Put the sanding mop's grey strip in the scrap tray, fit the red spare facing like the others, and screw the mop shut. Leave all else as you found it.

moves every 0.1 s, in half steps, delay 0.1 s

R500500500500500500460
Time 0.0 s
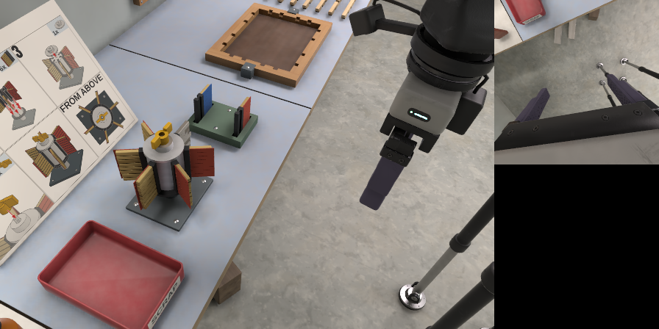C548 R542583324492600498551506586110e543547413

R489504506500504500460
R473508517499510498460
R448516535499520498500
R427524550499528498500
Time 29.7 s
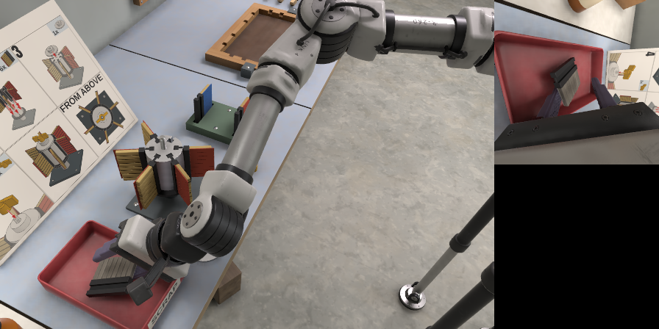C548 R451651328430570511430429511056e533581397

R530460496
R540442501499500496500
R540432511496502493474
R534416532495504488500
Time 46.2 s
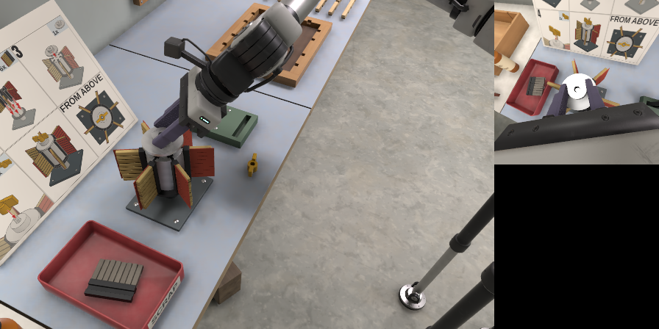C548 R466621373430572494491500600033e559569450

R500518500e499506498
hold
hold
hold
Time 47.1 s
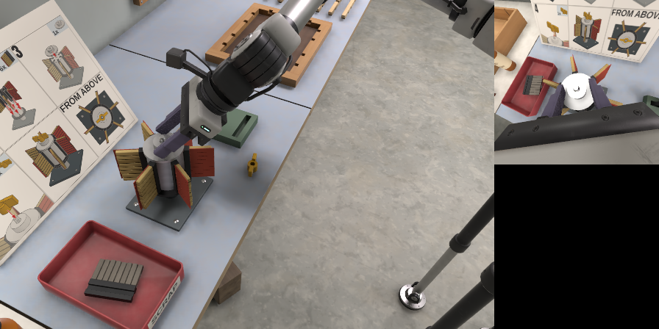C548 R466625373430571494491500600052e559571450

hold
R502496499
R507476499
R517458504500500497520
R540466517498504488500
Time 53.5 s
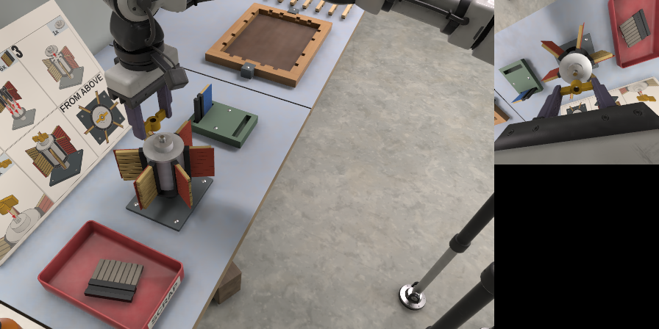C548 R463618375500600500448500414055e540569422

hold
hold
R511504494
R520508489498500501500
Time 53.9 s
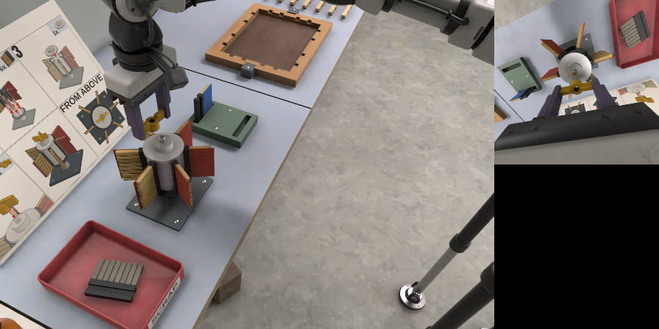C548 R463617375500600500448500414055e540569423

R521510488
R515510490
R508510494
R503510497
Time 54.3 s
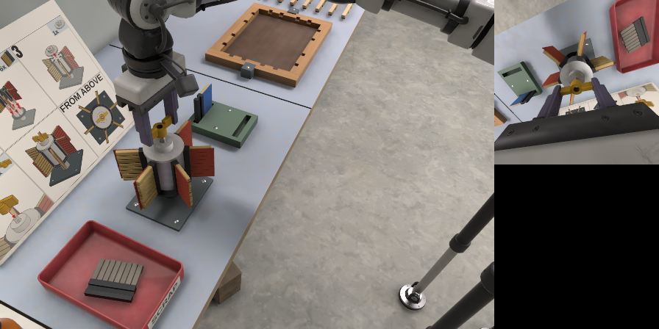C548 R467619373499600499448499414055e541569425

R500510500
R500510500500508500500
R500508500500546500500
R500504500500588500500
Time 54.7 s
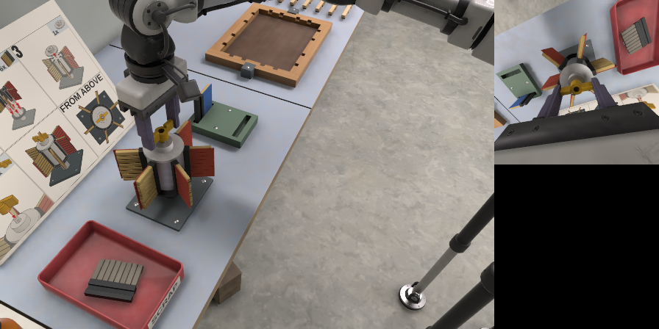C548 R467621373499600499447499415055e541570425

R500502500500612500500
R500502500498616501500
R500502500498616501500
R500502500500616500500
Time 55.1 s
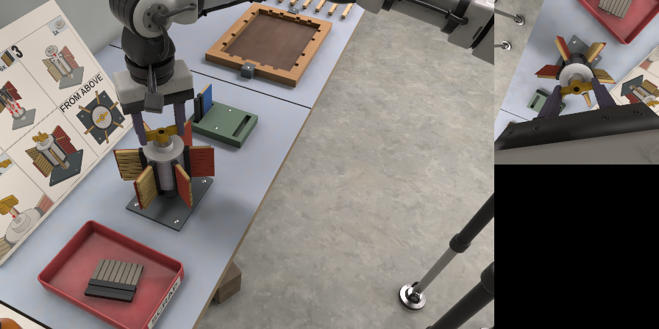C548 R467621373499600500405499468055e542569425

R500502500501618502500
R500502500500618503500
R500502500501618502500
R498502501501610502500e499498498
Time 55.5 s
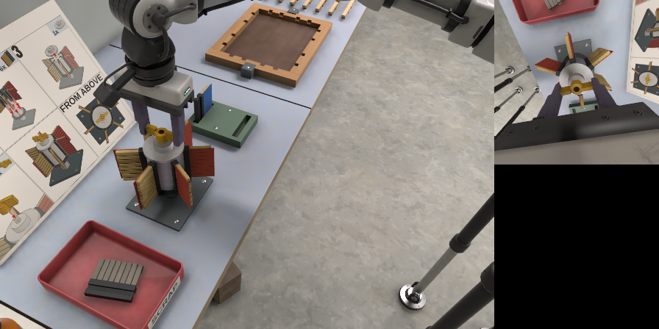C548 R467621373500600500412500547055e542568425

R498496501501572502500
R498492501
R498490501
R498490501501500502500
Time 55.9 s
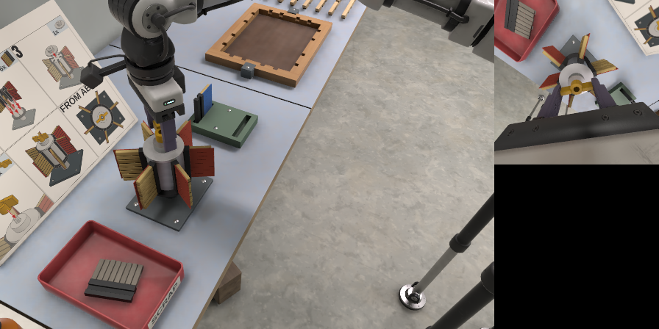C548 R468621373500600500447500585055e542567425

hold
hold
R498490501501500502513
hold
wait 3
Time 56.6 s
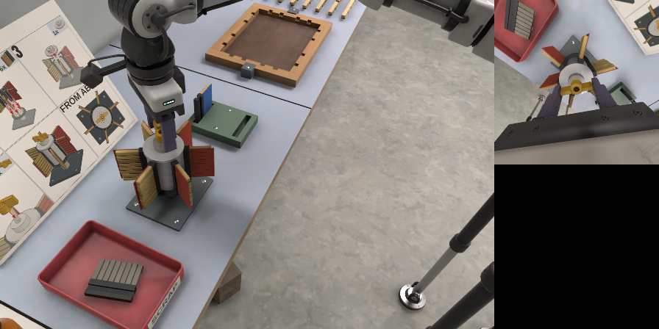C548 R467621373500600500448500585063e542567425

hold
R512504505
R532506517
R550504510499500498500
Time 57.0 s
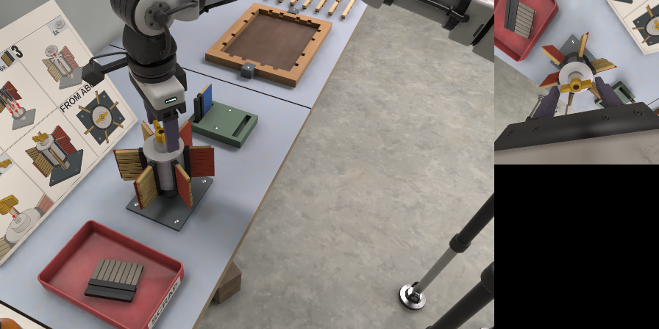C548 R469621374500600501447499585068e542566426

R552502481
R543500452
R530500439
R508500441
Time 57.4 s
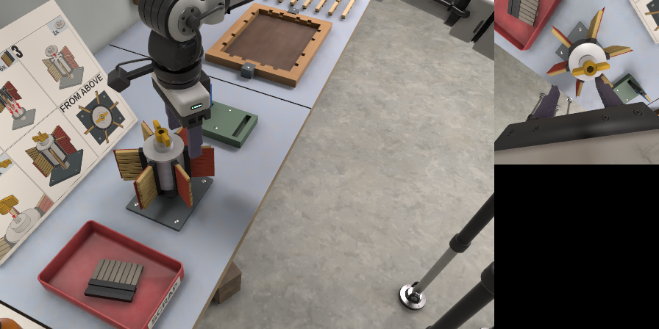C548 R478621369500600500447500585068e545566431

R487502446
R464502457
R450500471
R444500495
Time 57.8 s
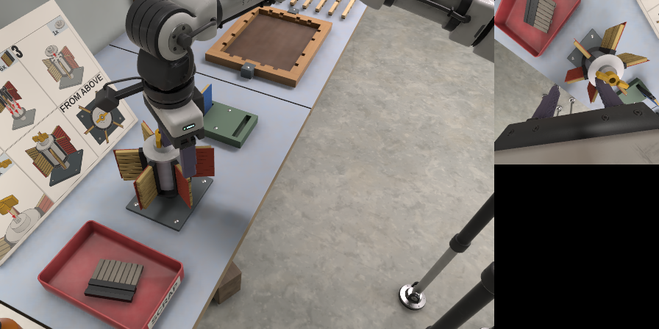C548 R475621360501600500448500585068e541566423

R445500522
R464500545
R492500556
R522500555
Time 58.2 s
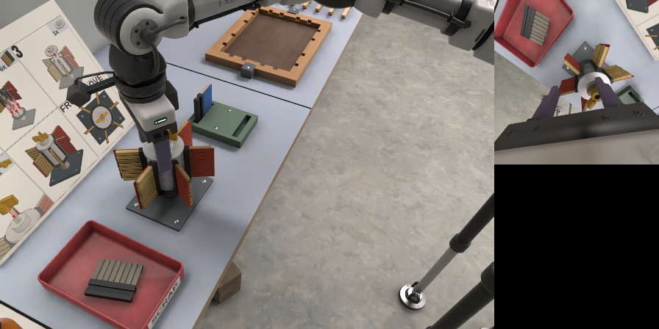C548 R466621364501600500447501585067e538567417

R541500544
R552500522
R559500496
R547498469
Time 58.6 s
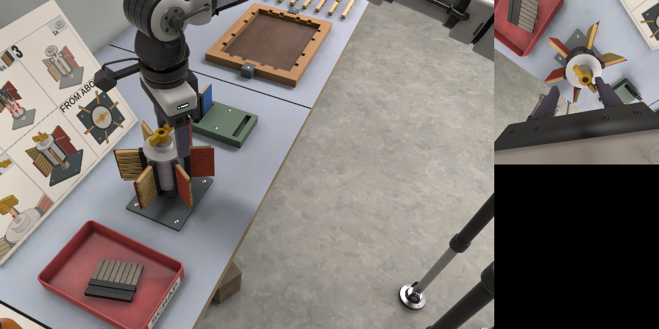C548 R474621371500600500447500585068e543566428

R525498448
R496500441
R472500448
R454500466
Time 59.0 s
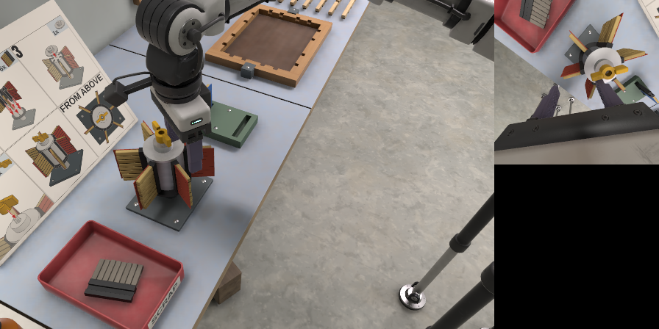C548 R477621362500600500448500585068e543565426

R443500487
R446500513
R461500540
R486500556
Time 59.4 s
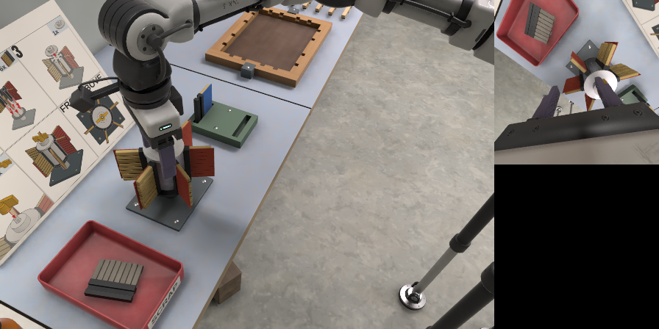C548 R467621361501600500447501585067e538567416

R512500558
R535500546
R553500529
R557500503
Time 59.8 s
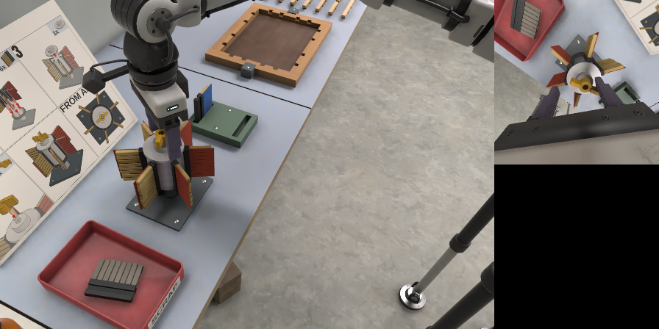C548 R471621370500600500447500585068e541566424

R552500472
R532500450
R504500442
R475500448
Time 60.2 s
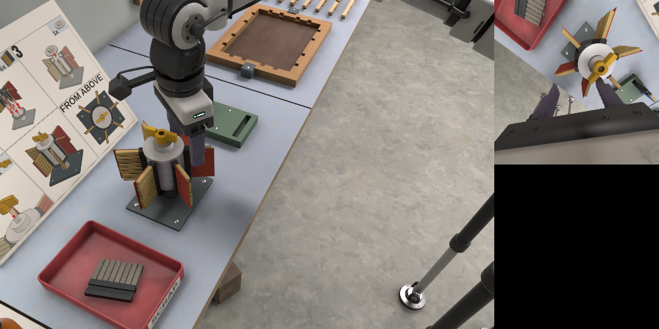C548 R479621365500600500447500585069e544565429

R457500460
R448500484
R442500509
R454500535
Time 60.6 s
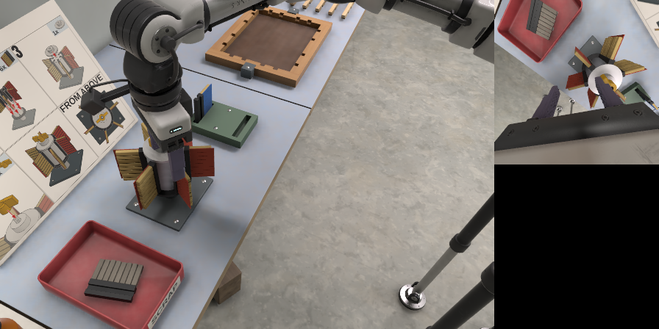C548 R470621359501600500447500585068e539566419

R479500553
R509500558
R532500551
R548500530
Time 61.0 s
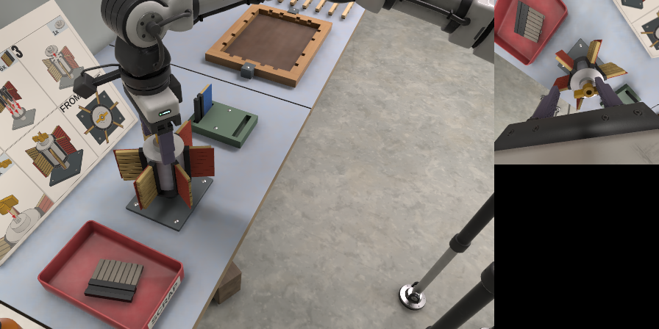C548 R469621369500600500447500585068e541566424

R557500510
R553500482
R537500457
R519500451
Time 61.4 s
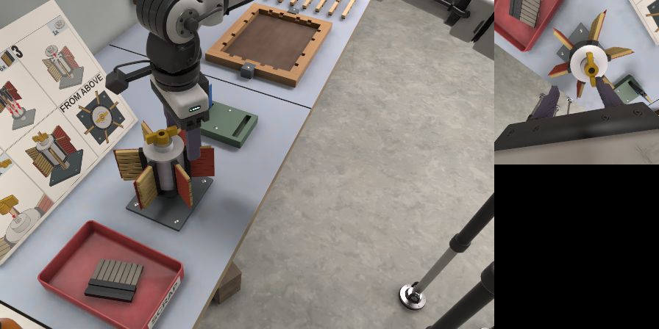C548 R478621369500600500447500585069e545565430

hold
R502498490
hold
hold
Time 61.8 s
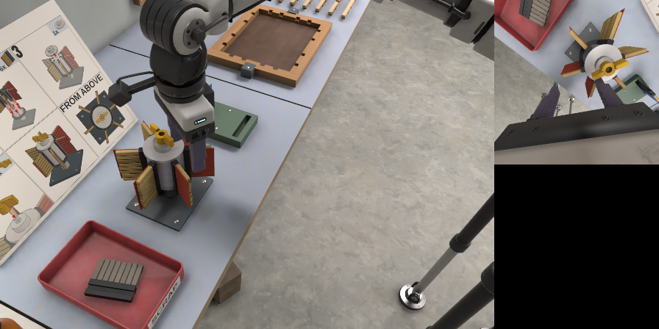C548 R479621364500600500447500585068e543565427

R483500483
R466500468
R449500470
R443502487
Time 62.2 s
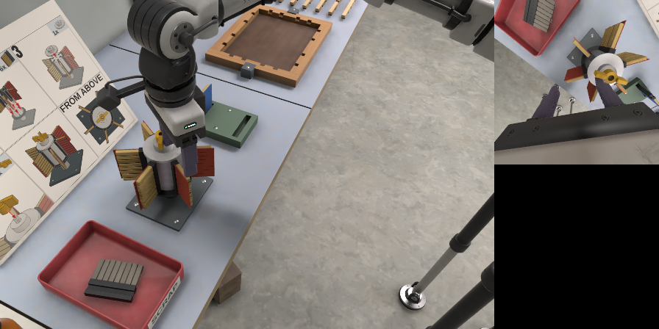C548 R475621360501600500448500585068e541565423

R447502518
R461500540
R480500548
R497500544
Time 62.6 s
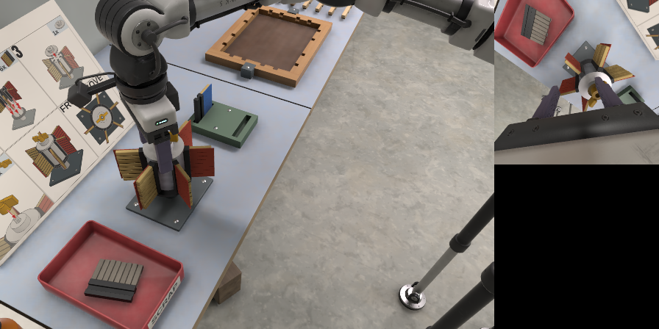C548 R466621365501600500447501585068e539567418

R501500538
R497498534
R503500529
R512500521
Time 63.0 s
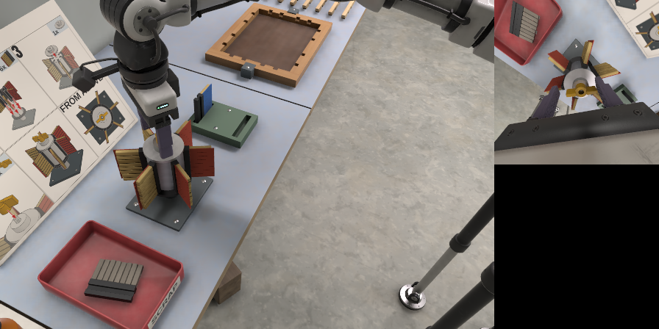C548 R466621371500600500447500585068e540566421

R512500511
hold
hold
R500500500500500500480
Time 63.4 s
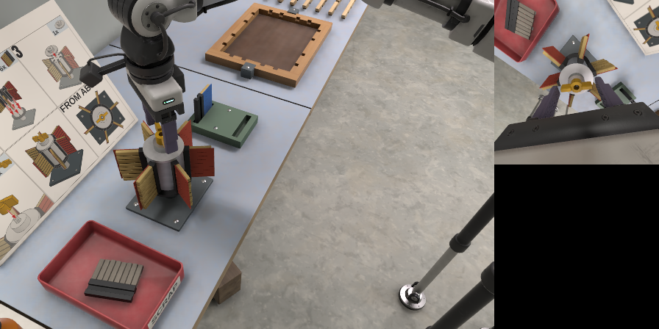C548 R467621373500600500447500585068e542566424

hold
hold
hold
hold
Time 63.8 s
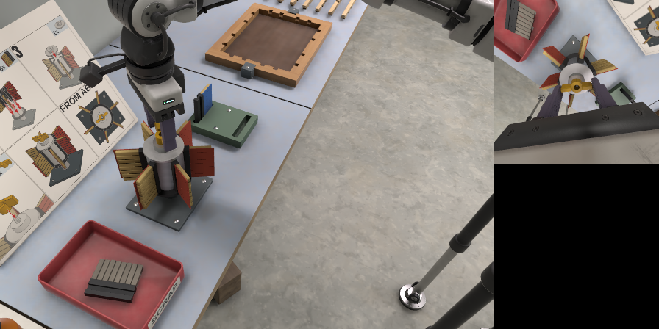C548 R467621373500600500447500585055e542566425

hold
R500500500500506500500
R498500501500540500490
R498500501500578500500
R498500501500598500500e500500500
R498500501501604502500
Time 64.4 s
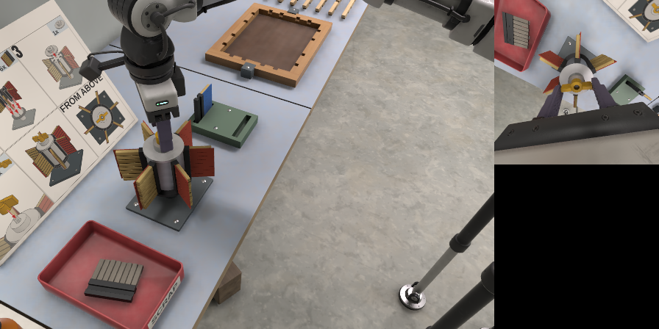C548 R467621373500600500471500596055e542566424

R498500501501604502500
R498500501501604502500
R498500501501604502500
R498500501501604502500
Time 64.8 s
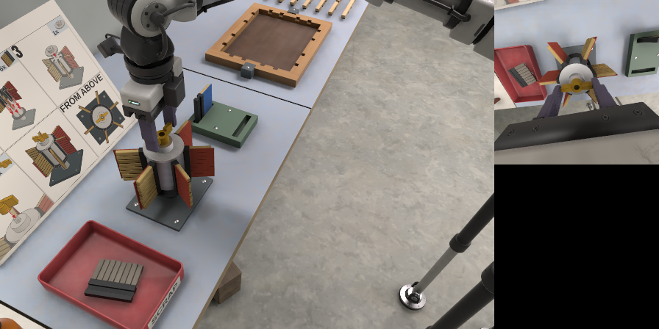C548 R467621373500600500541500591055e542565424

R498500501501604502500
R498500501500598500500
R500500500500566500500
R500500500500532500500
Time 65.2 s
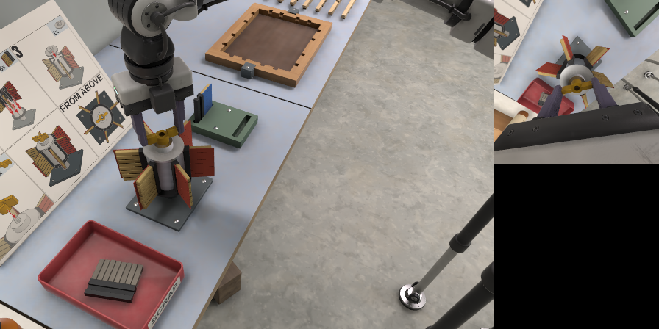C548 R467621373500600500590500545055e542563424

hold
R500500500
hold
R500500500500504500521
hold
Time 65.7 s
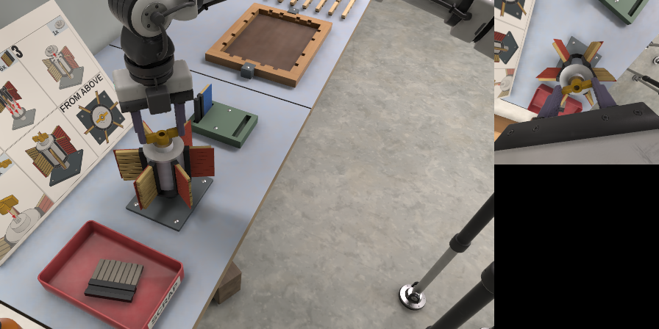C548 R467621373500600500594500534055e542562424

hold
hold
hold
hold
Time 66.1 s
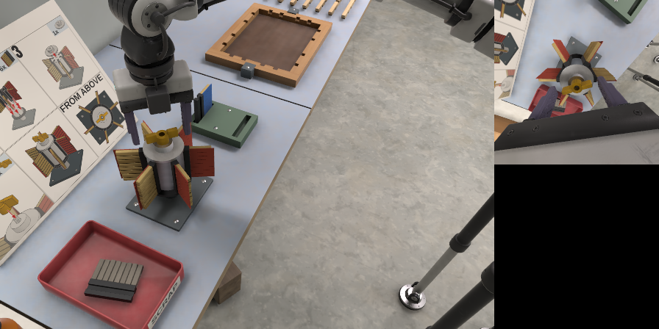C548 R467621373500600500595500532076e542562424

R500490500
R500472500
R511452501499500508500
R534440503498500525500
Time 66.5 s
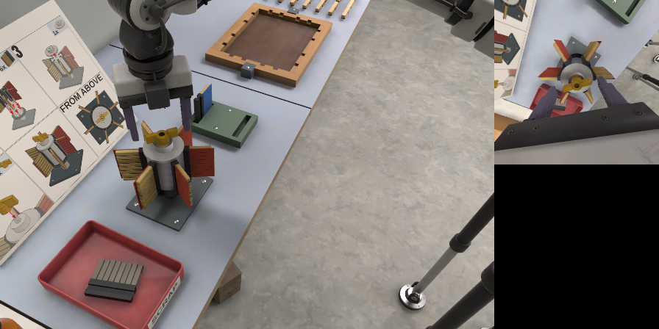C548 R467618373500600500595500532076e542561424

R558440507496500542500
R576448507495500554500e592468614
R586454507494500559500e600490615
R590454506493500563500e600514609
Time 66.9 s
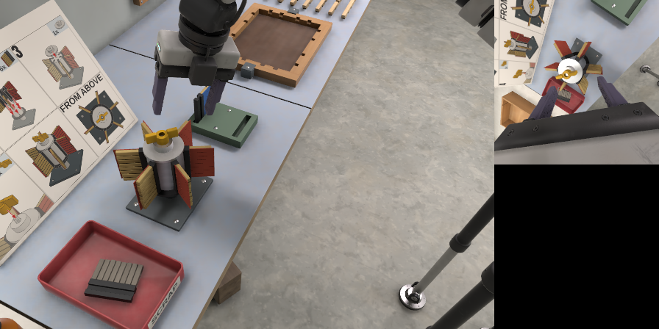C548 R480606374469595498590530532076e556552440

R588450505494500562500e595516590
R571460504495498551500e576514564
R548474502497498534500
R521488501
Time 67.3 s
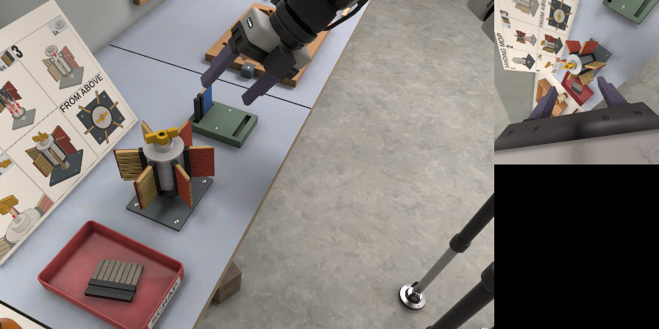C548 R495597376435576494571563530076e574554458

hold
R500500500500500500500
hold
hold
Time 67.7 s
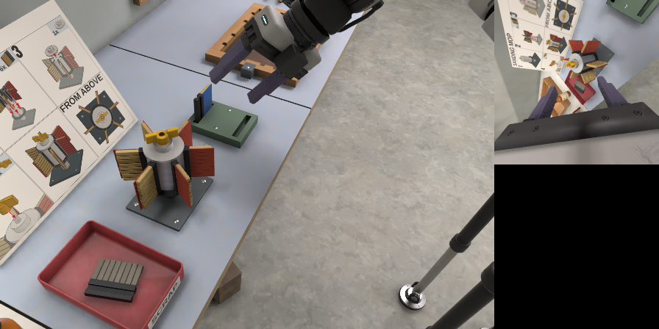C548 R497596376432573494568567530076e578554460

hold
hold
hold
hold
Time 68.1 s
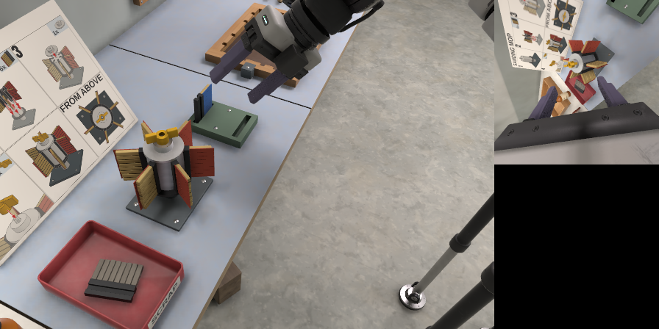C548 R497596376432573494569566530076e578554460

hold
hold
hold
hold
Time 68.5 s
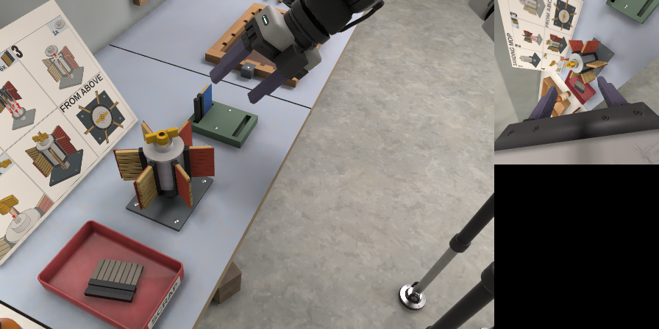C548 R497596376432573494569566530076e578554460

done
